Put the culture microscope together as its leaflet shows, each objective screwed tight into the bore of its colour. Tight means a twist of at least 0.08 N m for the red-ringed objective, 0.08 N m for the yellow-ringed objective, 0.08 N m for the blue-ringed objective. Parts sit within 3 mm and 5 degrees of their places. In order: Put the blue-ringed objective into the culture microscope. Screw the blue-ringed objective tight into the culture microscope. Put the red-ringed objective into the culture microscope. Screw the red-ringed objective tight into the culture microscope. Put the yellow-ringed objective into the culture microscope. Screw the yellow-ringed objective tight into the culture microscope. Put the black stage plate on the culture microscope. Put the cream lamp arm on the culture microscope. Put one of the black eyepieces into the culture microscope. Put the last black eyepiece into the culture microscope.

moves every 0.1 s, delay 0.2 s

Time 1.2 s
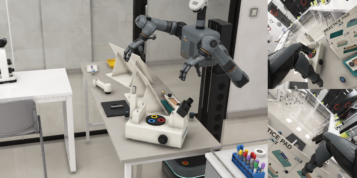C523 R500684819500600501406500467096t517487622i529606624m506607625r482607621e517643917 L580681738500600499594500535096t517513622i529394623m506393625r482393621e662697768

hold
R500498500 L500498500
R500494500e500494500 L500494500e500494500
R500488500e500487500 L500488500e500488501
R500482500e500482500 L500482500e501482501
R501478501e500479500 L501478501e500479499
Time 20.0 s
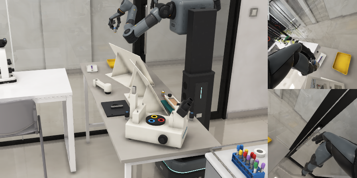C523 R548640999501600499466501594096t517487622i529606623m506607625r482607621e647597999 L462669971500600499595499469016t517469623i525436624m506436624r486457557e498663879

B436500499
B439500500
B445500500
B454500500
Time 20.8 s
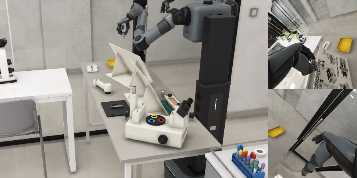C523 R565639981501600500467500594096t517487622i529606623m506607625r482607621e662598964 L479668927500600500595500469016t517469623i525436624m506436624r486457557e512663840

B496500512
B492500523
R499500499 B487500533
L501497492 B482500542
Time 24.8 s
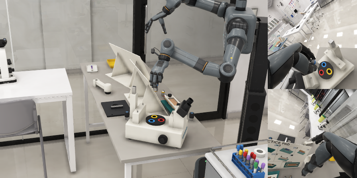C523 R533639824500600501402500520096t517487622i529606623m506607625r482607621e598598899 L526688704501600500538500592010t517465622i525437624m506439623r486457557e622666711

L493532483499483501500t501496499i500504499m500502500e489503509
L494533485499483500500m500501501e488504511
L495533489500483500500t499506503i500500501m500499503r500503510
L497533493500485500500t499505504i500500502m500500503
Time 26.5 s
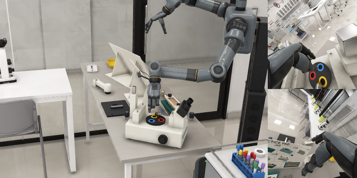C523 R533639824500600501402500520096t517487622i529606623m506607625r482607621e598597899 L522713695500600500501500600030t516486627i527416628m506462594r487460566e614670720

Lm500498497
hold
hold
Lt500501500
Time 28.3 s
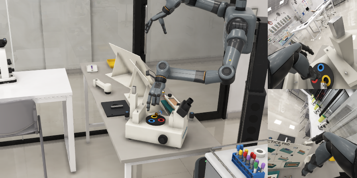C523 R533639824500600501402500520096t517487622i529606623m506607625r482607621e598597899 L525711699490599488544516588039t517490624i527412625m506456575r487460567e629670712

L507498509489527502500i499510500e529483480
L507499509489527501500i500504500e526482482
L508498508488527501500i500503500e523480483
L508498508487527500500t500499500e520479484
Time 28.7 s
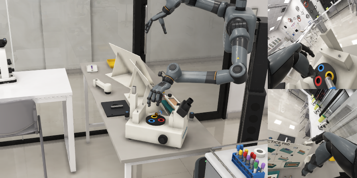C523 R533639824500600501402500520096t517487622i529606623m506607625r482607621e598597899 L527710702482596478572528564029t517485624i526423625m506456575r487460567e641663704

L507499509487526500500i500504500m500500499r500500499e516478486
L507500509486526499500t500494499i499508499m500500497r500499498
L507501508485525498500t500499500i500499500m500500499r500499500
L507502508485525497500i500497500m500500501r500500501
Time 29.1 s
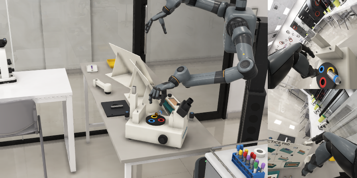C523 R533639824500600501402500520096t517487622i529606623m506607625r482607621e598597899 L530709706472591468590536524026t517484624i526427625m506456574r487460566e648653697

L507502508485525496500
L506503508484524495500m500500501
L506505508483523495500e495479492
L505508507482522494500e493478492
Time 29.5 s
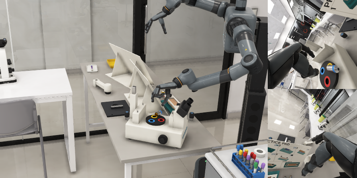C523 R533639824500600501402500520096t517487622i529606623m506607625r482607621e598597899 L533710709464584458593530481027t517483624i526424625m506456575r487460567e650645693

L504509505482522493500e489480494
L503509504483521493500e486480495
L502510503484519493500e485484497
L501511501488513495500e489493499
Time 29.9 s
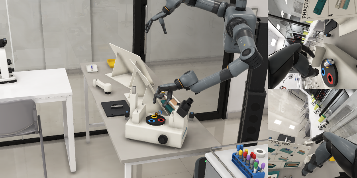C523 R533639824500600501402500520096t517487622i529606623m506607625r482607621e598598899 L534714712457575450583511445027t517483624i526424625m506456575r487460567e645636691

L500511501494507497500e493502501
L500508501e497503501
hold
L501500500500500500500
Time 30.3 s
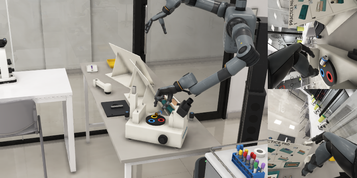C523 R533639824500600501402500520096t517487622i529606623m506607625r482607621e598597899 L534718712454571447575500434027t517483624i526424625m506456575r487460567e642635691

hold
hold
hold
L500503501
L500506502500501500500
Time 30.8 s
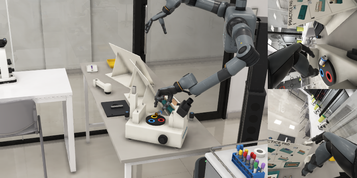C523 R533639824500600501402500520096t517487622i529606623m506607625r482607621e598597899 L535718712454571447575500434027t517483624i526424625m506456575r487460567e642635691

L501508503500503500500
L501510503500503501500
L501512502
L501511501500501500500
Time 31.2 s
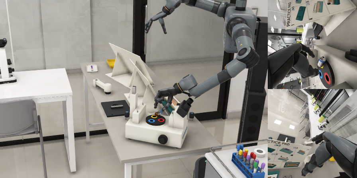C523 R533639824500600501402500520096t517487622i529606623m506607625r482607621e598597899 L535721713452571448573500432027t517483624i526424625m506456575r487460567e643639692

L500511501
L500510501t500497500i500503500
L500507500t500494500i499505500
L500504500
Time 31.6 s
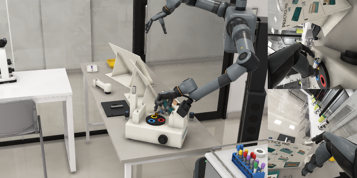C523 R533639824500600501402500520096t517487622i529606623m506607625r482607621e598597899 L535726713452571449573500431026t517483624i526424625m506456575r487460567e644644693

Lt500495500i500505500
Lt500496500i499505500
Lt500496500i500505500
Lt500495500i500505500
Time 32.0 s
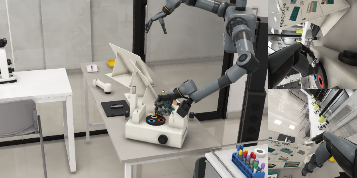C523 R533639824500600501402500520096t517487622i529606623m506607625r482607621e598597899 L535727713451571449573500431017t517477624i526431625m506456575r487460567e644646694

Lt500495500i500505500
Lt500495500i500505500
Lt500495500i500501500
Lt501494498i500507498m500500499r500500499
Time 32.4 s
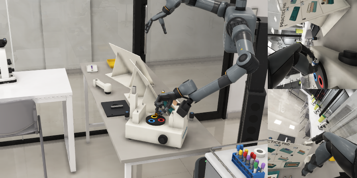C523 R533639824500600501402500520096t517487622i529606623m506607625r482607621e598597899 L535727713451571449573500431010t517472624i525435625m506456575r487460567e644645694

Lt502487496i499513495m500500497r500500497
Lt502483494i498519493
Lm500500497r500500497
L500497501t503485496i499515495m500500497r500500497
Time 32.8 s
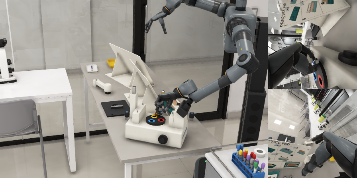C523 R533639824500600501402500520096t517487622i529606623m506607625r482607621e598597899 L535728713451571449573500431007t516470623i525437625m506456573r487460565e644646694

L500493500t504491498i499510497m500500497r500500497
L501486500t504493499i499508498m500500497r500500497
L501479500502499501500m500500497r500500497
L504473501510496502500t503491498m500500497
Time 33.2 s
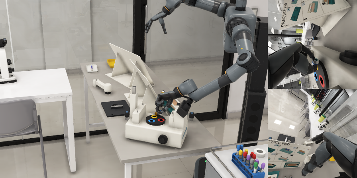C523 R533639824500600501402500520096t517487622i529606623m506607625r482607621e598597899 L535725713451571449573500431007t516471623i525437625m506456569r487460561e644642693

L508472504518494503500t502489497i499510497m500500497r500499497
L515477509523492504500t502487496i499512496m500500497
L521484513526490504500t502486496i499514495
L525494515528488503500t503484495i499516494m500499498r500499499
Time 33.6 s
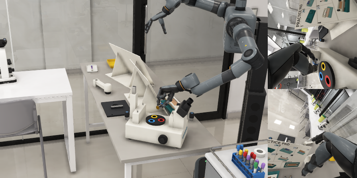C523 R533639824500600501402500520096t517487622i529606623m506607625r482607621e598597899 L540714717453581466579521442007t516470623i525437625m506456565r487459558e654640692

L525502516528488502500t504483494i499517493
L525508517527488500500t504483495r500499499
L524512517527488499500r500499499
L523516516528487498500
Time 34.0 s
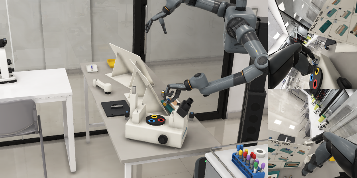C523 R533639824500600501402500520096t517487622i529606623m506607625r482607621e598597899 L550714724455589489586539466007t516470623i525438624m506455564r487458557e672652701

L522517516527488497500
L522519515526488496500
L521521514527488494500
L519524513527488492500
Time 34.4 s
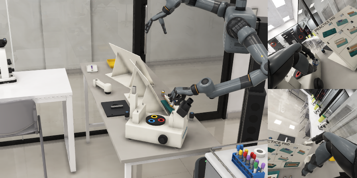C523 R533639824500600501402500520096t517487622i529606623m506607625r482607621e598597899 L560722731459589518591542500007t515470623i525438624m506455564r486457556e684661713

L517526512526488491500
L515528511526489491500
L513530508525490490500
L509532505523491489500
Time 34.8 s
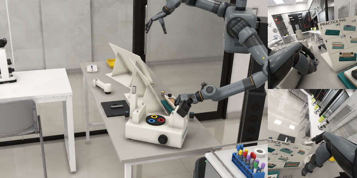C523 R533639824500600501402500520096t517487622i529606623m506607625r482607621e598597899 L568735738464580549592521534007t515470623i525438624m506455564r486457556e687664719

L506532503520493490500t506482494i499516494
L503526501512496494500
L501518500504498497500
L500509501
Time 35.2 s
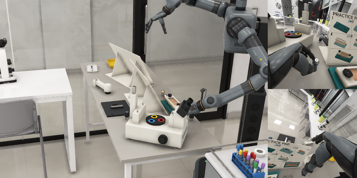C523 R533639824500600501402500520096t517487622i529606623m506607625r482607621e598597899 L571746739468570564590501544007t516470623i525438624m506455564r486457556e682666717

L501504501
hold
L500500500
hold
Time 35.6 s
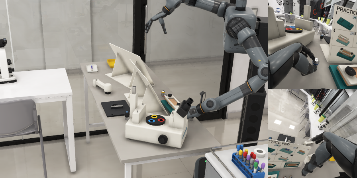C523 R533639824500600501402500520096t517487622i529606623m506607625r482607621e598597899 L571748739468570564589500545007t516470623i525438624m506455564r486457556e681667718

hold
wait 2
L500502500502500500500
L500505499505500499500
L500508499505500499500
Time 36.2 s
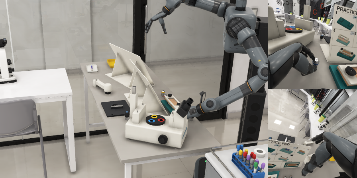C523 R533639824500600501402500520096t517487622i529606623m506607625r482607621e598597899 L571748739468570564589500545007t516470623i525438624m506455564r486457556e681667718

L500508499504500499500
L500507500503500499500
L500505500
L501504500
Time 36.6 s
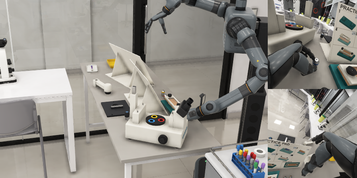C523 R533639824500600501402500520096t517487622i529606623m506607625r482607621e598597899 L570752739469566569589495545007t516470623i525438624m506455564r486457556e678668716

L501503500
L500502500
hold
hold
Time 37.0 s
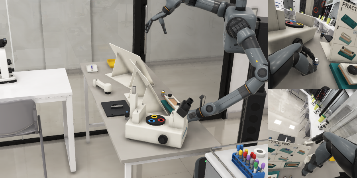C523 R533639824500600501402500520096t517487622i529606623m506607625r482607621e598597899 L571753739469566569589495545007t516470623i525438624m506455564r486457556e677669716

hold
Lt503491498i499509497
Lt500501500i500501500
Li500499500
Lt500501500i500498500
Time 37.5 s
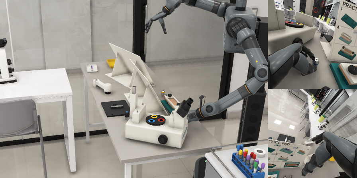C523 R533639824500600501402500520096t517487622i529606623m506607625r482607621e598597899 L570754739469566569589495545008t516471623i525438625m506455564r486457556e677669716

Lt500501500i500498500
Lt500502500i500497500
Lt501509500i501492500m500501504r500501504
Lt501514500i501487500m500500506r500501505
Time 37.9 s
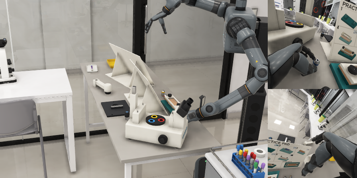C523 R533639824500600501402500520096t517487622i529606623m506607625r482607621e598597899 L570753739469566569589495545011t516473623i525435625m506455564r486457556e677669716

Li501488500m500500506r500500506
Lm500500506r500501506
Lm500500505r500501505
Lm500501504
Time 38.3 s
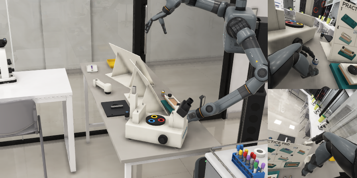C523 R533639824500600501402500520096t517487622i529606623m506607625r482607621e598597899 L570753739469566569589495545029t516485623i526422625m506455570r487458562e677669716

Lr500501502
hold
L500494500m500500501
L500484500
